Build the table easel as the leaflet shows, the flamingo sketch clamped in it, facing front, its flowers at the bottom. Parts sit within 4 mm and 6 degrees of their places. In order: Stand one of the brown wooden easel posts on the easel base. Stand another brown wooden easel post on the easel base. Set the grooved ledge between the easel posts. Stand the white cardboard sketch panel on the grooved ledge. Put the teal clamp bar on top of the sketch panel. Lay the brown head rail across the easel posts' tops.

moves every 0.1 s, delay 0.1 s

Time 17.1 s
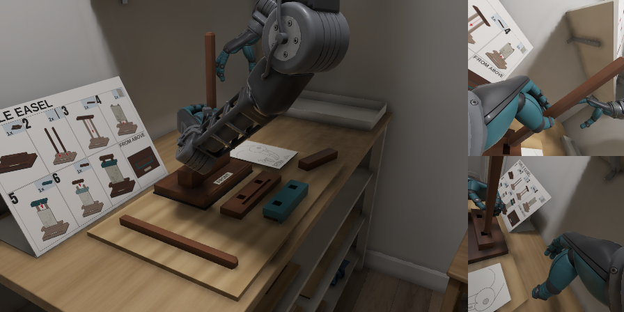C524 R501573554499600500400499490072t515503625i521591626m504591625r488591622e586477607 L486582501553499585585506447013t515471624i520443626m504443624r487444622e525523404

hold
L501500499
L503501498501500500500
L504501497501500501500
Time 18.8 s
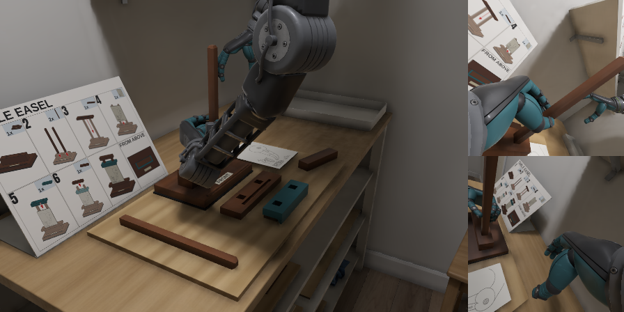C524 R501573554499600500400499490072t515503625i521591626m504591625r488591622e586477607 L487591500553498585585508447013t515471624i520443626m504443624r487445621e520525413

L500511500
L500508500
L500505500
Lt498486496i500510496m500502499r500502499
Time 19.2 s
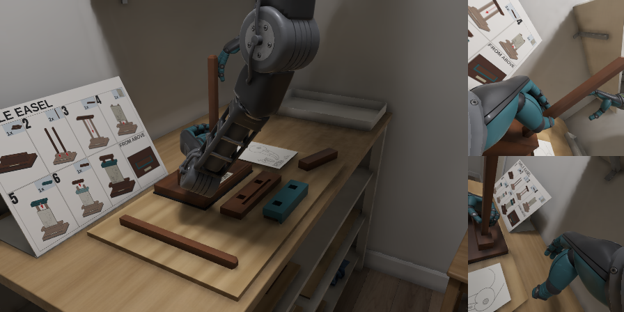C524 R501573554499600500400499490072t515503625i521591626m504591625r488591622e586477607 L487595500553498585584508447013t515471624i520443626m504443624r488445621e516525418

Lt499495499i500504499m500501500r500501500
Lt499501500i500499500m500499500r500499500
Lt499503500i499497500m500496500r500496500
R500500500 Lt499504500i499495500m500494500r500495500
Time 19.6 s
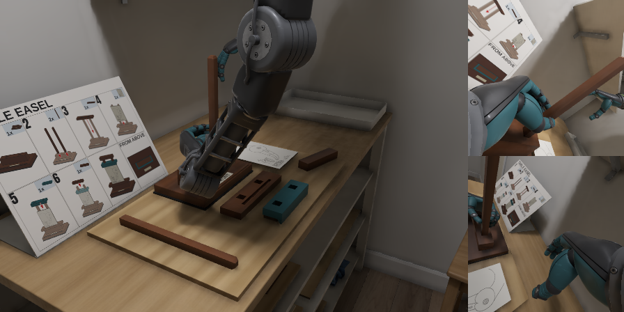C524 R501573554499600500400499490072t515503625i521591626m504591625r488591622e586477607 L487596500553498585584508447017t515473625i520441626m504442624r487443621e516525418

Lt499508499i500486499m500489500r500487500
Lt500504500i501489500m500491501
Lt500501500i501494500m500494501r500492500
Lt500498500
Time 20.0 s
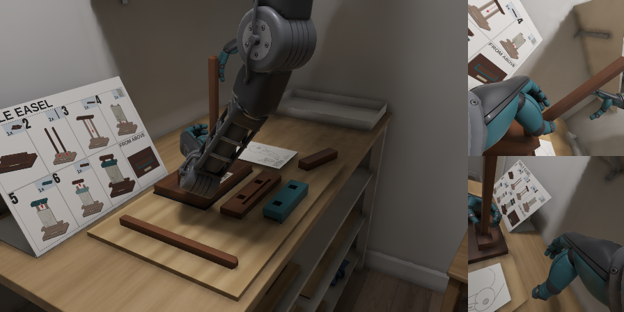C524 R501573554499600500400499490072t515503625i521591626m504591625r488591622e586477607 L487596500553498585584508447034t515479624i521429625m504431625r487431621e516525418

R500503500500502500500 L497500493
R500508500500507500500 L489500479
R500514499499513500500 L482501466497503504500t500501500i500498500m500497500r500497500
R500519499500518500500 L482503460493507513500
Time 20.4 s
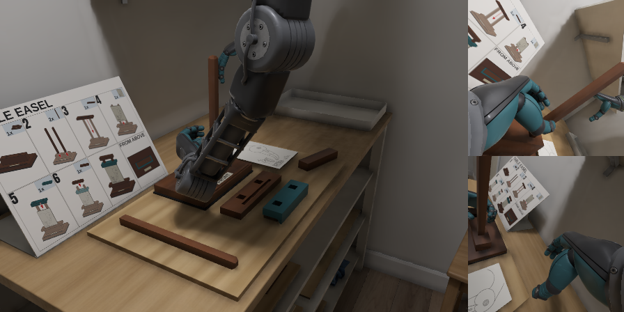C524 R501576554499600499400499501072t515503625i521591626m504591625r488591622e586480605 L483596492555501584583508445033t515477624i521429625m504429625r487429621e513524413

R500522499500521500500 L485506460490510519500m500498500
R500522499500522500500 L491507464488512521500
R500520500500521500500e494521487 L493507469488513522500
R500517500500518500500e493517488 L495506470488514523500
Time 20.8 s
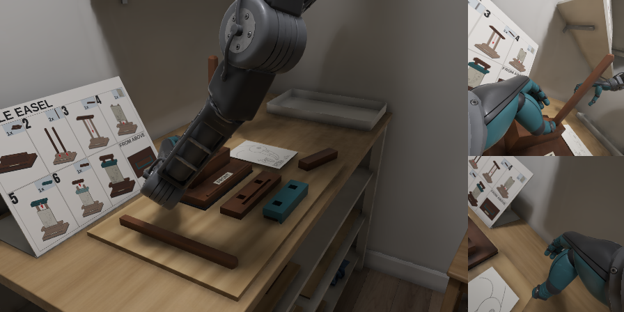C524 R501585554499600499405500532072t515503625i521591626m504591625r488591622e584490599 L479601476563532571568522430036t515478624i521428625m504427625r487427621e508521400

R500514501501514500500e495515489 L494505470489514523500e496490473
R500511500501510500500e497512491 L495504469489514523500
R500507500500507500500e498508494 L495503470490515522500
R500503500e499503497 L494502470490516522500
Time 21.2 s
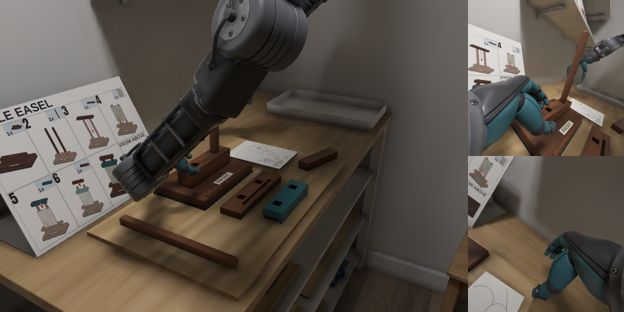C524 R501590554499600499412500548072t515503625i521591626m504591625r488591622e583495595 L476604461559564550541529414036t515478624i521428625m504427625r487427621e506516388

Re499501499 L494501471491516522500
L495500470492517521500
L496498471492518521500
R500500500 L495496473493519521500
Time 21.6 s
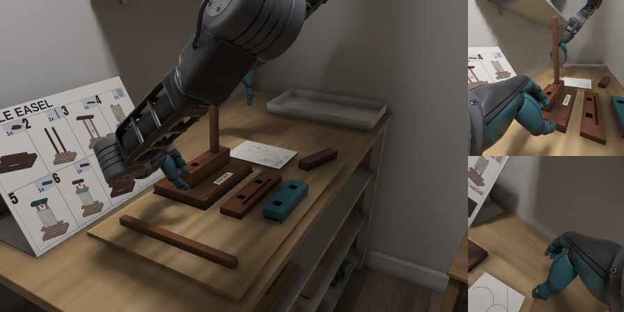C524 R501590554499600499412500548072t515503625i521591626m504591625r488591622e582496595 L473605447544586527508526404036t515478624i521428625m504427625r487427621e504509377

L496496474493519520500
L495495475494520519500
L496494475495520519500
L496494477495521519500
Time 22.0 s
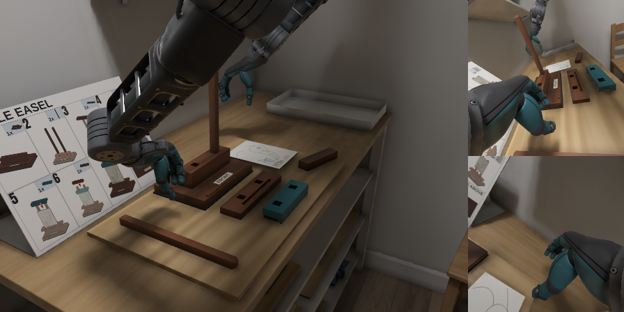C524 R501590554499600499412500548072t515503625i521591626m504591625r488591622e582496595 L470603435521597510473515405036t515478624i521428625m504427625r487427621e501500368

L497500479495520517500
L497510482496517515500
L498519486497511510500
L499523493499505505500
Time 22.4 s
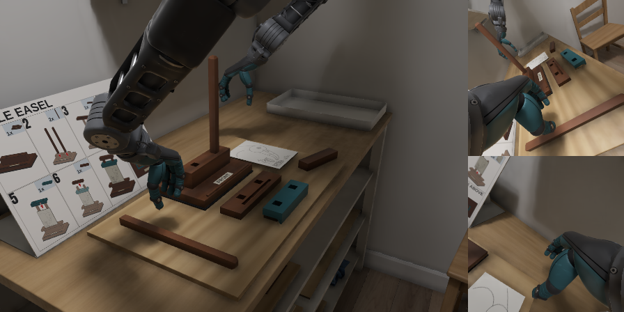C524 R501590554499600499412500548072t515503625i521591626m504591625r488591622e582496595 L468607426501600501448501414036t515478624i521428625m504427625r487427621e499496366

L500520499
L500512500
L500505499
hold
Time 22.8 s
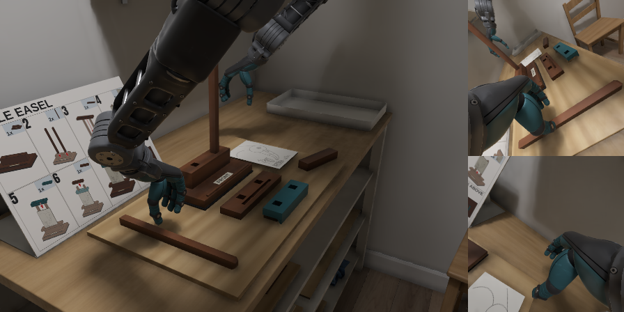C524 R501590554499600499412500548072t515503625i521591626m504591625r488591622e582496595 L468613426499600502447501415036t515478624i521428625m504427625r487427621e500500369

hold
hold
hold
L500507499499500499500
L501514497498500498500
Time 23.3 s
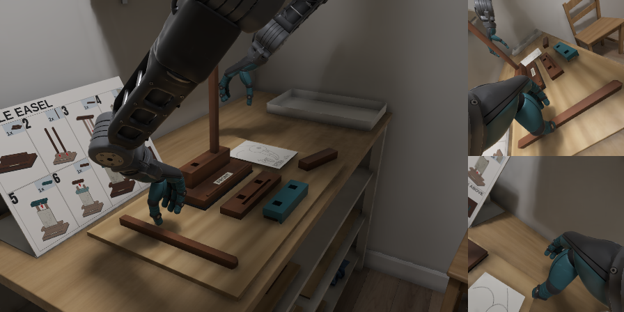C524 R501590554499600499412500548072t515503625i521591626m504591625r488591622e582496595 L468614426500600501447501415036t515478624i521428625m504427625r487427621e500501370

L501516498
L500515499
L500514499
L501514500t500495500i500505500m500505500r500505500
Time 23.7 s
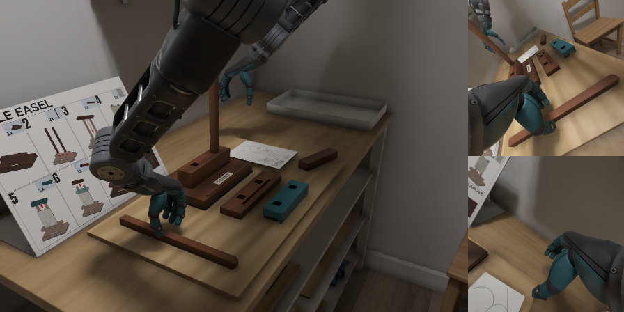C524 R501590554499600499412500548072t515503625i521591626m504591625r488591622e582496595 L468621425501600500447501415036t515478624i521428625m504427625r487427621e499505374

L500514500
L500512500i500505500m500505500r500504500
L499507500t500496500i500506500m500505500r500504500
Li500505500m500505500r500504500
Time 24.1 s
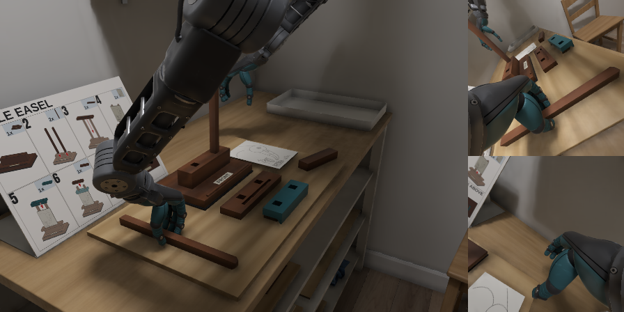C524 R501590554499600499412500548072t515503625i521591626m504591625r488591622e582496595 L468626425501600500447501415024t515473624i521434626m504434625r487433621e499508379

Lt500496500i500506500m500505500r500504500
Lt500496500i500506500m500505500r500504500
Lt500496500i500506500m500506500r500504500
Lt500501500i500501500m500503500r500505500
